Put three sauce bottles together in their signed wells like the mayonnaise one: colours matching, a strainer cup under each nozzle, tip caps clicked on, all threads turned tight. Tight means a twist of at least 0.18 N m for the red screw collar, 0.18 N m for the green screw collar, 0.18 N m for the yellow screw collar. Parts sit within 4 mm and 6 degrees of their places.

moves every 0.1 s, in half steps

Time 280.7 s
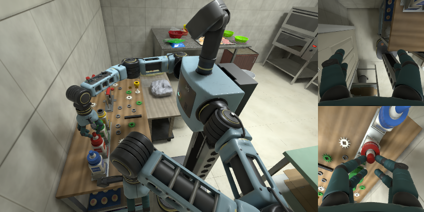C542 R424647362498600499424498435017t518483631i519516631m481516631r481483631e467594427 L489624288500600500482500598112t519566631i519434631m481434631r481566631e557588259

Rt500504500i500495500r500504500
Rt500505500i500495500r500504500
Rt500503499i500495498m500497499r500502499
Rt500507497i500489495m500492496r500508497
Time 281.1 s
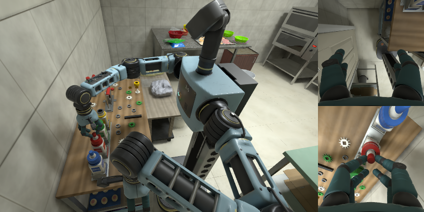C542 R424647362498600499424498435012t518486632i519515632m481512631r481487631e467594427 L489624288500600500482500598112t519566631i519434631m481434631r481566631e557588259

R503496504t500510495i500483492m500487493r500513494
R503492504498498500500t500511495i500483492m500487494r500513494
R503488504t500511496i500483493
R503488504
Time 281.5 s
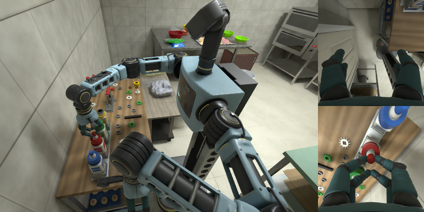C542 R424646362498600499425497434010t518487631i519513631m481505628r481493628e467594427 L489624288500600500482500598112t519566631i519434631m481434631r481566631e557588259

hold
R503494504
hold
R502496502
hold
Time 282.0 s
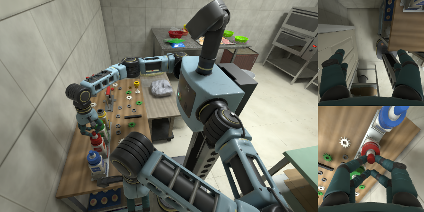C542 R424645362498600498425497434010t518487631i519514631m481505628r481493628e467593428 L489624288500600500482500598112t519566631i519434631m481434631r481566631e557588259

hold
R503498504
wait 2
R503502504
R503506504
R503510504
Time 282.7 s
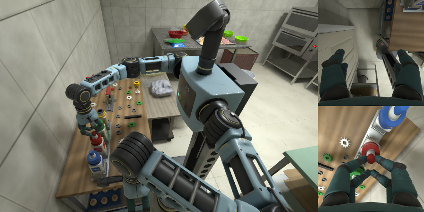C542 R424645362498600498425497434010t518487631i519514631m481505628r481493628e467593427 L489624288500600500482500598112t519566631i519434631m481434631r481566631e557588259

R503512504
hold
hold
hold
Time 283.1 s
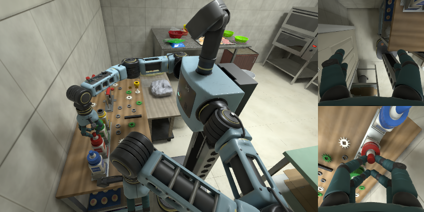C542 R424647362498600498425497434010t518487631i519514631m481505628r481493628e467594428 L489624288500600500482500598112t519566631i519434631m481434631r481566631e557588259

hold
Rt500505498i500491496m500496498r500504498
R500500502500498500500t501500500i500501500m500501500r500501500
Rt500498500i500502500m500502500r500498500
Rt500496500i500504500m500504500r500496500
Rt500489500i500510500m500512501r500488501
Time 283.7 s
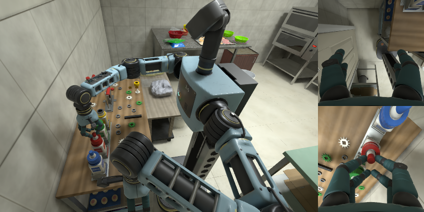C542 R424647362498600498425497434014t519485631i519516631m481507628r481492628e467594427 L489624288500600500482500598112t519566631i519434631m481434631r481566631e557588259

Rt500489500m500514502r500487502
Rt500493500i500506500m500513502r500488502
R503496504t500498500m500508502r500492502
R503486504502500498500m500505501
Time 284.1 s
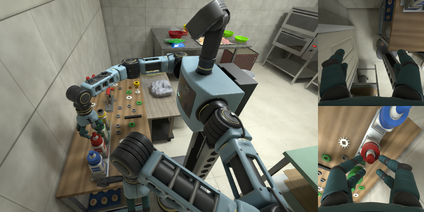C542 R424647362498600498425497434033t519475631i519524631m481520630r481480630e467594427 L489624288500600500482500598112t519566631i519434631m481434631r481566631e557588259

R503470504503502495500
R503442506
R505418507r500499500
R508410519m500501500
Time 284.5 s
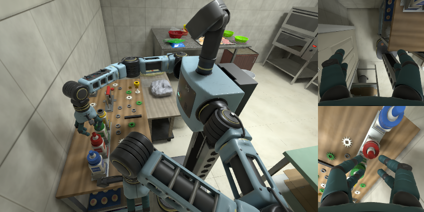C542 R424640362500600500425500434033t519475631i519524631m481524631r481476631e468591426 L489624288500600500482500598112t519566631i519434631m481434631r481566631e557588259

R510414535500498500500e495458529
R516434554500496500500
R519456574500494500500
R525486595500492500500
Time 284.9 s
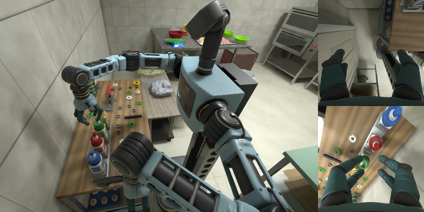C542 R426628369499600500426499433033t519475631i519524631m481524631r481476631e466586434 L489624288500600500482500598112t519566631i519434631m481434631r481566631e557588259

R531512614500490500500
R533532628502490498500
R536544634502490498500e514528636
R537548636502492498500e527524635
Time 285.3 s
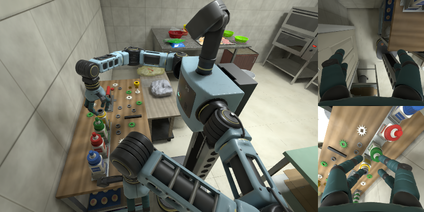C542 R430631387499600500429499429033t519475631i519524631m481524631r481476631e466589454 L489624289500600500482500598112t519566631i519434631m481434631r481566631e557588259

R537552638502492498500
R539552637502492498500
R537552638500490498500
R537552638500490498500
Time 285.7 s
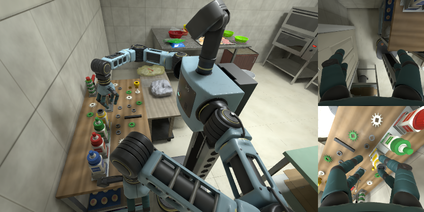C542 R435638406499600500432499426033t519475631i519524631m481524631r481476631e473593476 L489624289500600500482500598112t519566631i519434631m481434631r481566631e557588259

R537552638502490498500
R537552638502490498500
R537552638502490500500
R537552636502492500500
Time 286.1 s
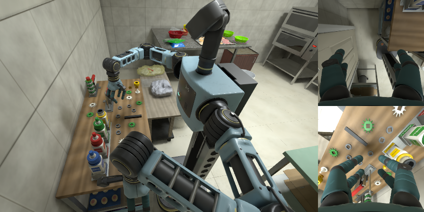C542 R441648430499600499437499422033t519475631i519524631m481524631r481476631e486596493 L489624289500600500482500598112t519566631i519434631m481434631r481566631e557588259

R537550636502492500500
R539550635502492498500
R537550636502490500500
R536550634502490500500
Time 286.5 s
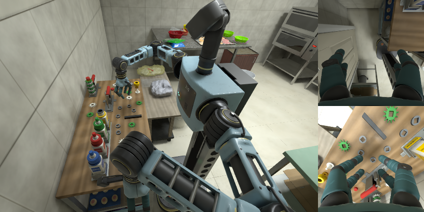C542 R447656452500600500441499419033t519475631i519524631m481524631r481476631e502595505 L489624289500600500482500598112t519566631i519434631m481434631r481566631e557588259

R536548634500490500500
R536548634500492500500
R536548634502492500500
R536548634502492500500
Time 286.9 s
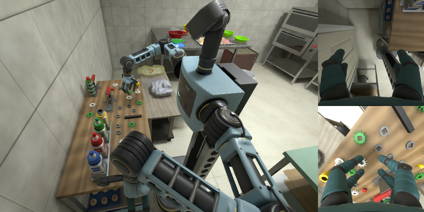C542 R452664473500600499445499416033t519475631i519524631m481524631r481476631e517592511 L489624289500600500482500598112t519566631i519434631m481434631r481566631e557588259

R536548634502490500500e565486513
R536548630502490500500e555490510
R532544622502490500500
R530538606502492500500
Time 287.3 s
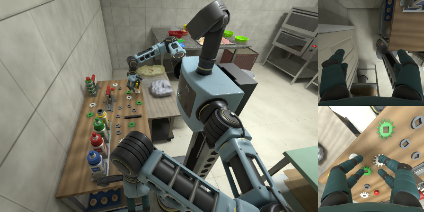C542 R457672494500600499450500413033t519475631i519524631m481524631r481476631e527590512 L489624289500600500482500598112t519566631i519434631m481434631r481566631e557588259

R526532589500492500500
R520522564502492502500
R511514541500492502500
R508506523502494502500
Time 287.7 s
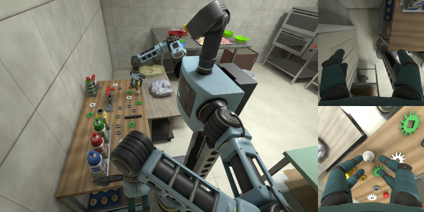C542 R461676506500600500454500411033t519475631i519524631m481524631r481476631e530589512 L489624289500600500482500598112t519566631i519434631m481434631r481566631e557588259

hold
hold
hold
hold
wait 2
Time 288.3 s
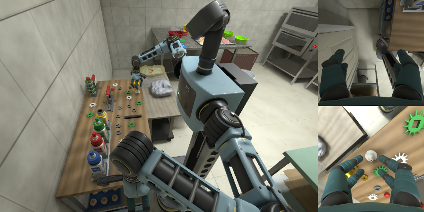C542 R461677507500600500455500411033t519475631i519524631m481524631r481476631e530589512 L489624289500600500482500598112t519566631i519434631m481434631r481566631e557588259

R501500496
hold
hold
hold
hold
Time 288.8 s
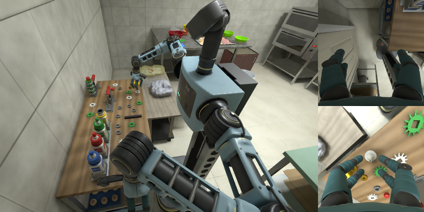C542 R461677507500600500455500411033t519475631i519524631m481524631r481476631e530589512 L489624289500600500482500598112t519566631i519434631m481434631r481566631e557588259

R504508499
R506518497
R506532497500500498500
R504544497
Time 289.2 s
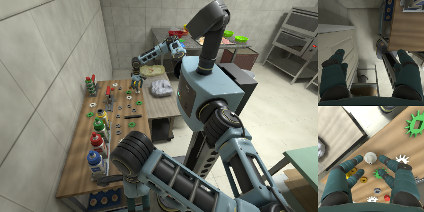C542 R461680506500600500455500411033t519475631i519524631m481524631r481476631e529589512 L489624289500600500482500598112t519566631i519434631m481434631r481566631e557588259

R504552499
R502554500
R502546500
R502536500
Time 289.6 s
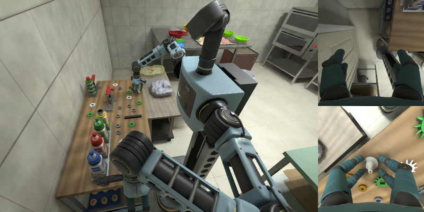C542 R461688506501600500455500411033t519475631i519524631m481524631r481476631e525591512 L489624289500600500482500598112t519566631i519434631m481434631r481566631e557588259

R502522500
hold
hold
hold
R502502500
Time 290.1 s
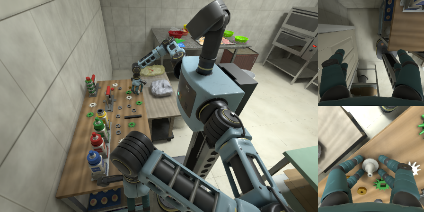C542 R461690506500600500455500411032t519475631i519524631m481524631r481476631e524592512 L489624289500600500482500598112t519566631i519434631m481434631r481566631e557588259

hold
Ri500501500
hold
Rt500512500i500488500m500489500r500512500
R502502500500498500500
Rt500509500i500491500m500492500r500509500
Rt500504498i500491497m500491497r500508497
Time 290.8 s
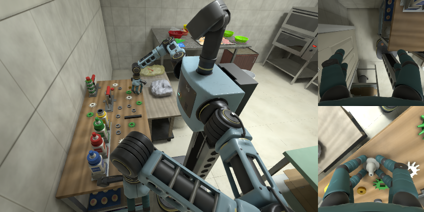C542 R461690506500600500456500410018t519484632i519518632m481518632r481482632e524592512 L489624289500600500482500598112t519566631i519434631m481434631r481566631e557588259

R504504501500498500500t500509495i500483492m500482492r500517492
Rt500514493i500477488m500476488r500523488
R504496501
R502482500t499512495i500480490m500479490r500521490
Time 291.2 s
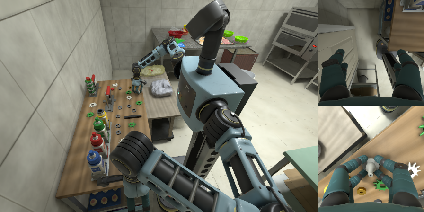C542 R462690506500600500456500410013t520486630i519515630m481515630r481484630e524592512 L489624289500600500482500598112t519566631i519434631m481434631r481566631e557588259

R499456496500496500500m500480491
R496424489500494500500
R491400471500490500500
R481388451500490500500
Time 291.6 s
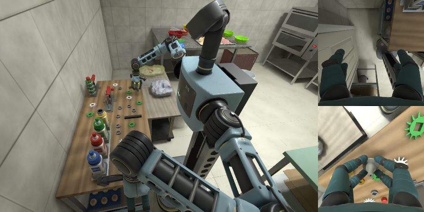C542 R460679504500600500460500409013t520486630i519515630m481515630r481484630e528590512 L489624289500600500482500598112t519566631i519434631m481434631r481566631e557588259

R470394424500488500500
R460408402500488500500
R451426385500488500500
R447440375498488500500
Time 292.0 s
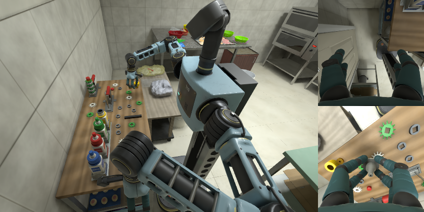C542 R454665489500600500466500406013t520486630i519515630m481515630r481484630e525590512 L489624289500600500482500598112t519566631i519434631m481434631r481566631e557588259

R446446372498488500500
R446450372498488500500
R446450372500488500500e401522469
R446452370500488500500e395514460
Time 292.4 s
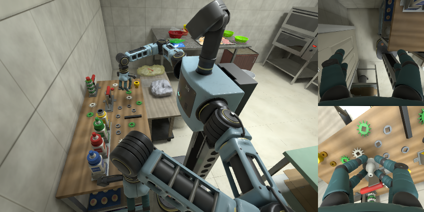C542 R446658471500600500471500404013t520486630i519515630m481515630r481484630e511594509 L489624289500600500482500598112t519566631i519434631m481434631r481566631e557588259

R446452370500488500500
R446454370498488500500
R445456368498488502500
R445464368498488502500
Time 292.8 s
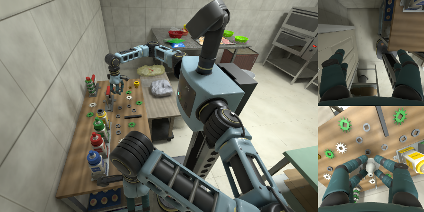C542 R435650447500600500478500402013t520486630i519515630m481515630r481484630e494595500 L489624289500600500482500598112t519566631i519434631m481434631r481566631e557588259

R445472366500488502500
R445482366500488500500
R445492366498488500500e413500392
R448500369498488502500
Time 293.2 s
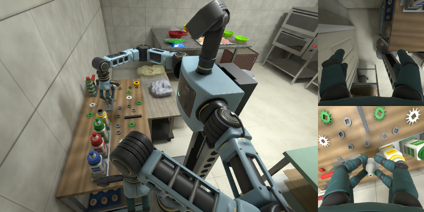C542 R426647426501600500485500401013t520486630i519515630m481515630r481484630e479596485 L489624289500600500482500598112t519566631i519434631m481434631r481566631e557588259

R452506383498488502500
R460508402498488502500
R470508424498490502500
R481506449498492502500
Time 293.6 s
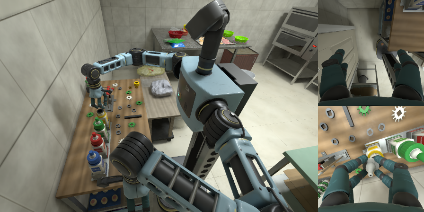C542 R419648410501600500491500400013t520486630i519515630m481515630r481484630e470596469 L489624288500600500482500598112t519566631i519434631m481434631r481566631e557588259

R489504472498494502500
R494502487i501481491m501480490r501521490
hold
Rt498511496i501481491m501480491r501521490
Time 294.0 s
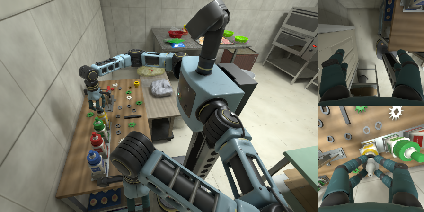C542 R418649407500600500493500400013t520486630i519515630m481515630r481484630e469596465 L489624289500600500482500598112t519566631i519434631m481434631r481566631e557588259

hold
Ri501481491m501480491r501521490
Ri501481491m501480491r501521490
Ri501481491m501480491r501521490
Ri501481491m501480491r501521490
Ri501481491m501480490r501521490
Ri501481491m501480490r501521490
Ri501481491m501480490r501521490
Ri501481491m501480491r501521490
R503500504i501481491m501480491r501521490
Ri501481491m501480491r501521490
Ri501481491m501480491r501521490
Ri502481492m501480491r501521490
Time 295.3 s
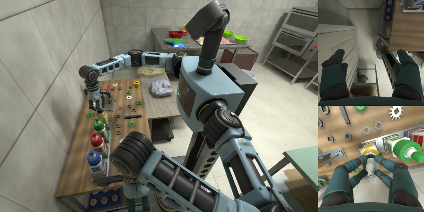C542 R418649407500600500493500400013t519485630i519515630m481515630r481484630e469597465 L489624289500600500482500598112t519566631i519434631m481434631r481566631e557588259

Ri502481492m502480491r502521490
Ri502481492m502480491r502521490
Ri502481491m502480491r502521490
R501498504502500500500i502481491m502480491r502521490
R501500504i502481491m502480491r502521490
R501504504i502481491m502480491r502521490
R500510502i502481491m502480491r502521490
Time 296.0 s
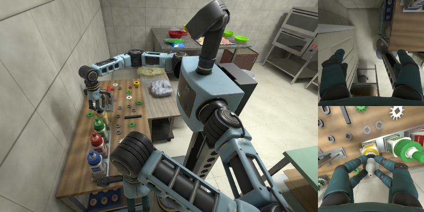C542 R418649407500600500493500400013t519485630i519515630m481515630r481484630e469597465 L489624289500600500482500598112t519566631i519434631m481434631r481566631e557588259

R502518502i502481491m502480490r502521490
R502524502i502481491m502480490r502521490
R502522502i502481491m502480490r502521489
R502518502i502481492m502480491r502521490
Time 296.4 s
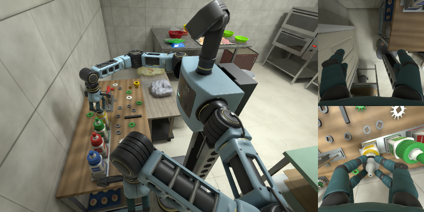C542 R418652407500600500493500400013t519485630i519515630m481515630r481484630e469598465 L489624289500600500482500598112t519566631i519434631m481434631r481566631e557588259

R502512502i502481492m502480491r502521490
Ri502481491m502480490r502521490
Ri502481491m502480490r502521490
Ri502481491m502480490r502521490
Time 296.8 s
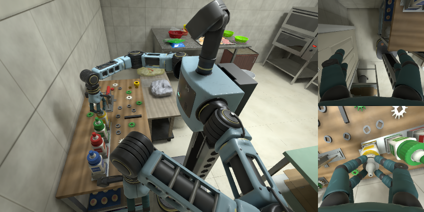C542 R418654407500600500493500400013t519485630i519515630m481515630r481484630e469599465 L489624289500600500482500598112t519566631i519434631m481434631r481566631e557588259

Ri502481491m502480490r502521490
Ri502481491m502480490r502521490
Ri502481491m502480490r502521490
Ri502481491m502480491r502521490
R502500502500498500500t499506498i501490496m501490496r501511496
Rt500501500i500499500m500501500r500499500
Rt500498500i500502500m500502500r500498500
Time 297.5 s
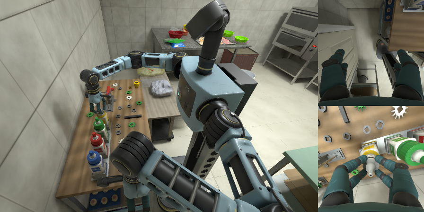C542 R418654407500600501493501400015t519485630i519516630m481516630r481483630e469599465 L489624289500600500482500598112t519566631i519434631m481434631r481566631e557588259

R503500504500498500500t500496500i500504500m500504500r500496500
Rt499488500i500511500m500510500r500490500
Rt499484500i500515500m500515500r500486500
Rt499488501m500512501
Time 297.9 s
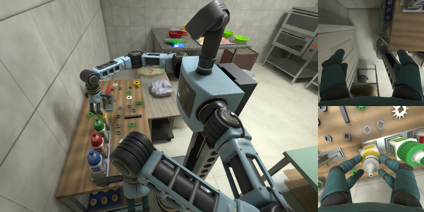C542 R418654408500600501494501400035t519474630i519525631m481525630r481475630e469599465 L489624289500600500482500598112t519566631i519434631m481434631r481566631e557588259

Rt500495501i500506501m500506501r500494501
R502492502
R500478502t500501500
R500452502498498500500r500501500
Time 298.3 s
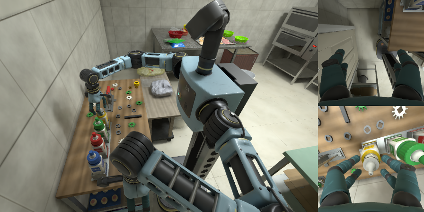C542 R418652408500600501494501400046t519469631i519531631m481531631r481469631e469598465 L489624289500600500482500598112t519566631i519434631m481434631r481566631e557588259

R502422502498496500500
R503398506500494500500e498454500
R506384511500492500500
R509392525500492500500
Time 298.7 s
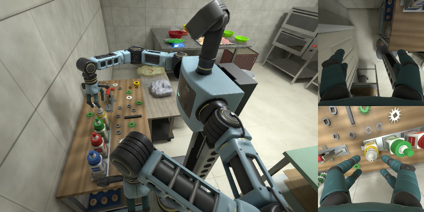C542 R418637408500600500498500400045t518469631i519531632m481531631r481469631e469592465 L489624289500600500482500598112t519566631i519434631m481434631r481566631e557588259

R513412538500490500500
R519444562500492500500
R526476585500490500500
R531506606500492500500
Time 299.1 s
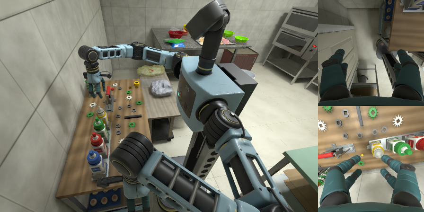C542 R420628416499600500502500400045t518469631i519531632m481531631r481469631e471589472 L489624288500600500482500598112t519566631i519434631m481434631r481566631e557588259

R536530621500490500500
R540546631502492498500
R543556635502492498500e572514597
R543558635502492498500
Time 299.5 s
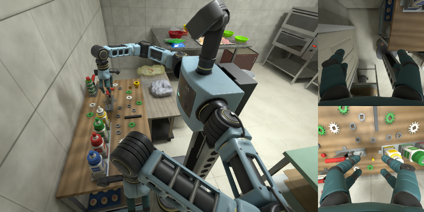C542 R426634436500600500507500400045t518469631i519531632m481531631r481469631e481592488 L489624289500600500482500598112t519566631i519434631m481434631r481566631e557588259

R543558635500490500500
R543558635500490500500
R541558635500492500500
R541558635502492500500
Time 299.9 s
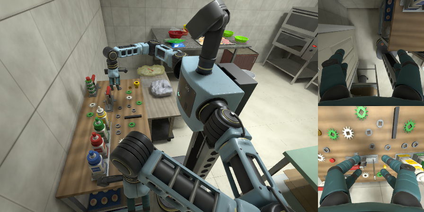C542 R432644457500600499512499401045t518469631i519531632m481531631r481469631e496593501 L489624289500600500482500598112t519566631i519434631m481434631r481566631e557588259

R540558633502492500500
R542560633502492500500
R542560633502492500500
R543558635502492500500
